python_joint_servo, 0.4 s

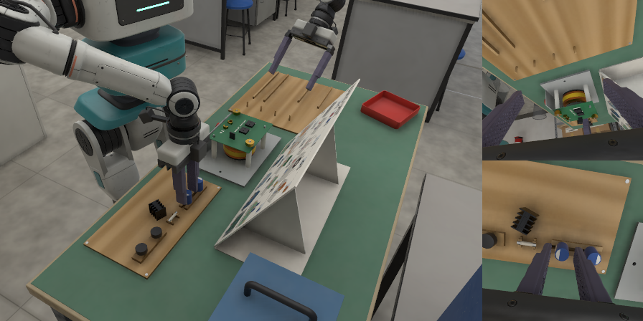R joints 108 33 -126 98 -77 63 41, 472 -183 37, 0 0 -100, -27 96 0, 36. L joints 86 85 -92 104 127 -73 102, 389 306 127, 2 -64 -77, 100 3 0, 128. Torso joints 389. Base. Camera 973 -582 686, -49 58 -65, 73 68 5
right.servo_j([1.882, 0.580, -2.197, 1.708, -1.350, 1.103, 0.722])
right.gripper.move(0.036)
left.servo_j([1.506, 1.492, -1.601, 1.816, 2.224, -1.273, 1.789])
left.gripper.move(0.128)
torso.move(0.389)
base.move(0.000, 0.000, 0.000)

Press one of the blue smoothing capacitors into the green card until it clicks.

right.servo_j([1.862, 0.576, -2.204, 1.702, -1.366, 1.084, 0.726])
